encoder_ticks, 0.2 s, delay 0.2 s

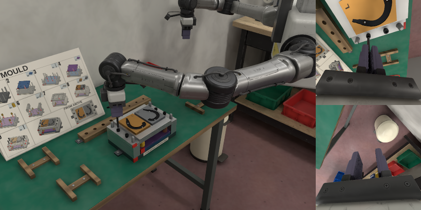R joints 86 44 -75 103 90 -102 43, 521 -217 187, 0 0 -100, 27 -96 0, 31. L joints 87 46 -75 49 80 -97 -151, 647 504 164, 1 0 -100, -46 89 0, 6. Torso joints 266. Base. Camera 321 1276 754, 19 -81 -56, -97 -23 1
3023,2549,1196,3223,3070,882,2542,31,3038,2574,1191,2607,2957,941,335,6,266,0,0,2048

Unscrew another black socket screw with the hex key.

3023,2549,1196,3223,3070,882,2542,31,3026,2576,1193,2611,2956,951,338,0,266,0,0,2048
